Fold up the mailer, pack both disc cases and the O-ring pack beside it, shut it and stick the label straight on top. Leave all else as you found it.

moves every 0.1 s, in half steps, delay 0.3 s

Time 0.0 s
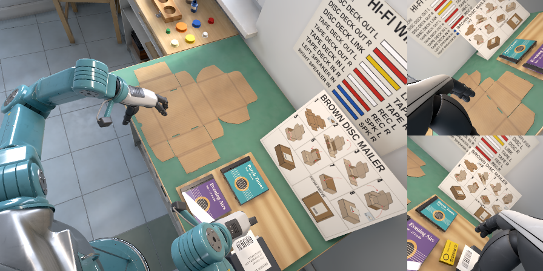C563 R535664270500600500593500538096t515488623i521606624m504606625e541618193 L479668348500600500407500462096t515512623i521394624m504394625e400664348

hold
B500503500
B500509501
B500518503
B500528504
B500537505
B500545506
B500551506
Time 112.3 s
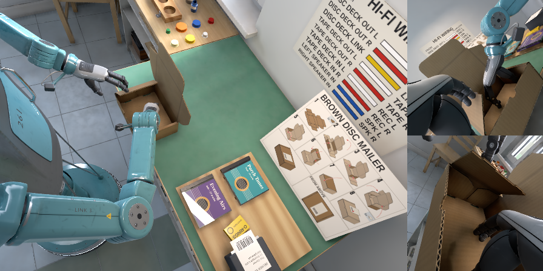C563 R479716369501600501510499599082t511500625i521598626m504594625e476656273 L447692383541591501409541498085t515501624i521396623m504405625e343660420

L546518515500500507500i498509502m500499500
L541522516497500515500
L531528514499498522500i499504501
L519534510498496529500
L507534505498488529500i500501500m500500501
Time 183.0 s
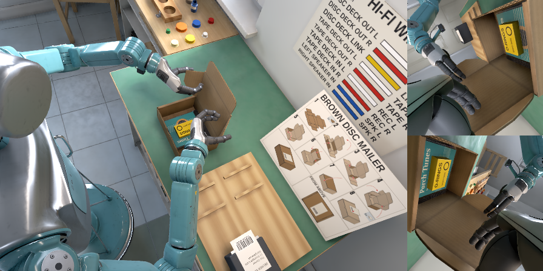C563 R535674349587530540458501591060t514498624i521572626m505573625e501687245 L517674389585531542456499590058t514501624i521428625m504428625e404687407

R487498505499520505500t502519500i500492498m500496498e490502538 L496496489496480505500t502480500i500509498m500504499
R487494498497502506500t502510500i500496499m500498499 L491494492495500507500t501489500i500504499m500502500
R488494495497492506500t501509499i500496499m500498499 L490492494497508506500t501491499i500504499m500502499
R491494496499492505500t500501500i500501500m500500501 L493494495498508504500t500498500i500499500m500499500
R495498499499492503500t500504500i500499500m500499500 L495498496498508501500t500496500i500501500m500501500
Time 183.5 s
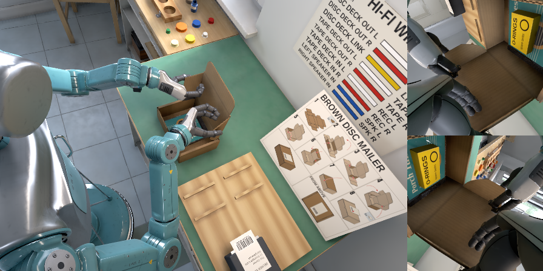C563 R533673350593533517482500598035t516517625i521564623m505569624e495692258 L515673386572534561435500576034t516482625i521436623m504431624e412696394

R496500500500492500500t499500500i500501500m500501500 L496500498498508501500t499500500i500499500m500499500
R496500498500492500500t500504500i500499500m500499500 L496500500500508500500t500497500i500501500m500501500
R498500497i500499500 L497498502500506500500t500496500i500501500
R501498497500498500500t500516496i500487498m500487499 Lt500484496i500513498m500513499
Ri500486498m500487499 Li500513498
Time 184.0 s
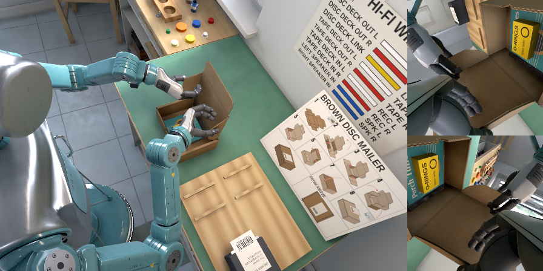C563 R531673349590535524475500597033t516518625i521563623m505569624e497691255 L514673385576536555441500581032t516481625i521437623m504431624e410694397

R500500500t500514496i500487498m500488499 Lt500486496i500512498m500512499
R495502499502500496500t500511497i500491499m500492499 L496504498502500496500t500489497i500508499m500508499
R483510494507500484500t500510498i499494499m500493499 L485510490507500484500t500491498i500506499m500506499
R472518488511500475500t500509498i499495499m500494499 L473516485513500474500t500491498i499506499m500506499e438536469
R469520486513500470500t500510498i499494499m500495500 L468520484515500470500t501490498i499506499m500505500
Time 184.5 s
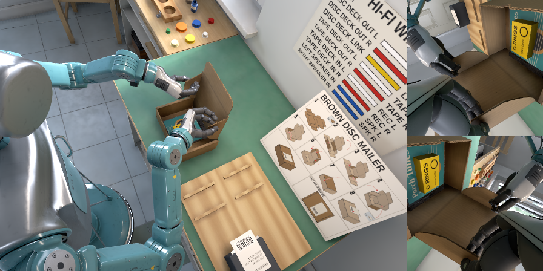C563 R531673349590535525474500597007t517530622i521549621m505555623e497691254 L514673385576536554442500582007t517469622i521450621m504444623e409693398

R470522487514500469500t500512497i500492498m500495500 L470522485514500469500t501489497i499507498m501505500
R472524488514500469500t501513496i500491497m500495499 L473524485514500469500t501487497i500509498m501504500
R472528488514500469500t501514496i499490497m500495499 L473528485514500469500t501486496i499510497m500505499
R475530489513500470500t501516495i498490496m500495499 L474530487514500469500t502485495m500505499
R478532490514500471500 L478532490515498470500t502483494i499511495m500505499
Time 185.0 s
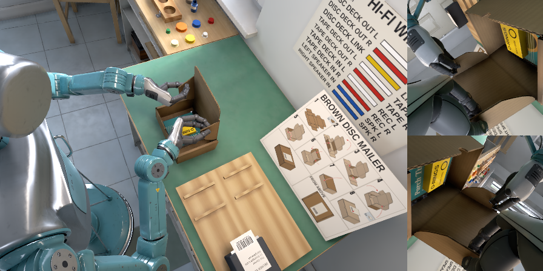C563 R524676346596510527473495596000t516532623i521545623m505547623e488699246 L507676382582511557443505582000t516467623i520454623m504452623e395701391

R481532490515502470500t502518494i500490495 L479534491514498471500t503482494
R482534492511500475500 L481532490511500475500
R489524497504500486500 L490520494508500486500
hold
Rt504519494 L503504501
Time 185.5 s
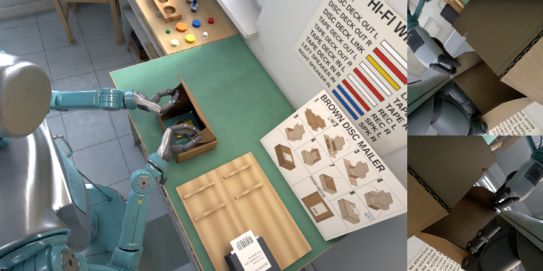C563 R518682342594479527471490595000t515531623i520543623m504545624e464709238 L500682379580479556445510583000t515468623i518455623m504454624e378706377

R503504501500500500500
hold
hold
L499502503501502502500t503484495m500503499
L498502504505502504500t501493498i501504498m500501499
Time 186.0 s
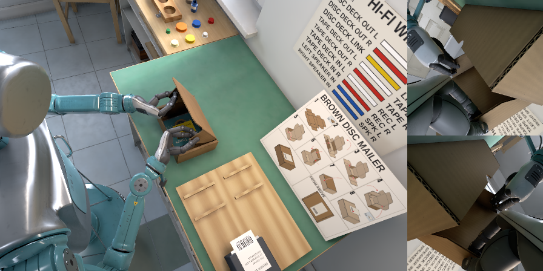C563 R517683342593476527470490595000t515532623i519544623m504545624e461709238 L500683379580476556445509583000t515468623i518455623m504454624e377707376

L498502504506504506500t500501500i500499500m500499500
L497502502506504506500
L495504503506504506500m500499500
L491506501504506507500m500499500
L482508497500512512500t501501499i499496500m500495500
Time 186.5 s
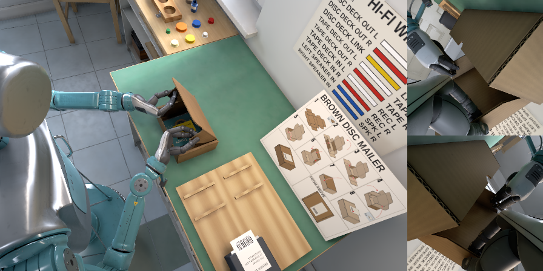C563 R517683342593476527470490595000t515532623i519544623m504545624e461709238 L500683379582477553446505584001t514470624i518455623m504454624e377705379

L472512495496518516500t501502500i499493501m500494501
L456516495492526523500t501507500i500484501m500484501
L446518499489532529500t501503501i501489502m500490501
L445512518488536535500t500506500i501487501m500488500
L451506540489536534500t500502500i503493501m500495500
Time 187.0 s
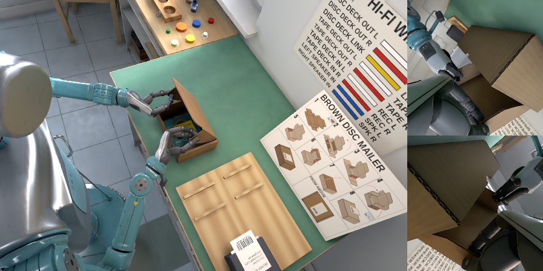C563 R517683342593476527470490595000t515532623i519544623m504545624e461709238 L493687378590489541458499591012t515473624i517447624m504445625e370694396

Rt505519494i500490495m501497499 L462500554492530530500t500507500i503490500m500491500
L473496562495522524500i502492500m500492500
L480492565494516522500t500502500i501496500m500496500e502404527
L504480555477498520500t500502500i500495500m500496500e499458510
L533464546458474519500m500497500
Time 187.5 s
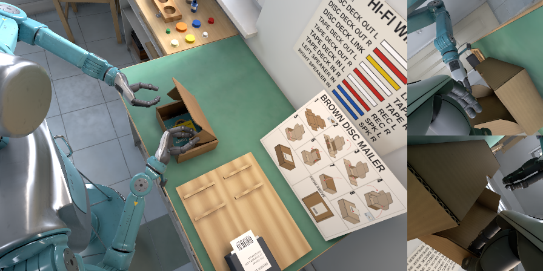C563 R517683342593476527470490595000t515532624i520544623m504546624e461709238 L483689385597516516484500599033t515480624i520433625m504432625e367661421

L552450539450462517500t500501500i500496500m500496500
L558444536449460516500i500497500m500497500
L560436523447458517500i500497500m500497500
L560426507447458517500t500501500i500497500m500497500
L559418489449458516500t500502500
